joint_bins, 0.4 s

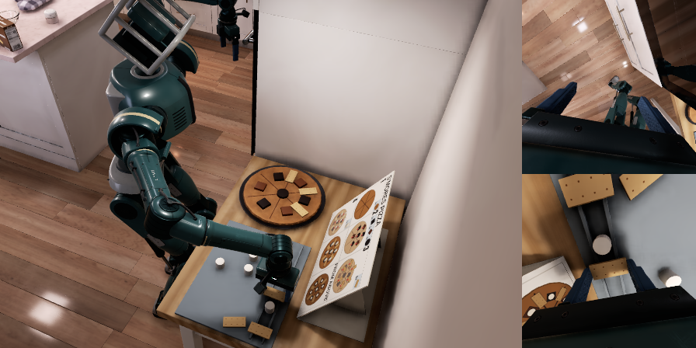R joints 97 66 -118 74 -81 71 -67, 476 -497 35, -1 0 -100, -95 30 1, 62. L joints 46 131 -36 127 122 -87 40, 221 443 264, 1 0 -100, 52 -85 0, 110. Torso joints 407. Base. Camera 459 -1181 1176, -4 71 -70, 100 8 3

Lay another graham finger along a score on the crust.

139 132 132 152 121 139 155 141 128 128 128 128 128 128 128 255 128 128 128 128
